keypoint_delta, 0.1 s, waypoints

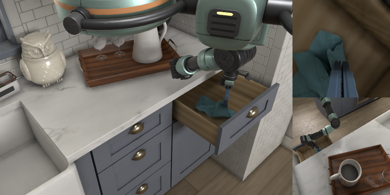R 350 892 1036, -7 98 -21, -30 -22 -93, 2. Camera 1695, -3 63 78, 100 4 0

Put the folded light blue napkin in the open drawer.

R489506522507502521510503510
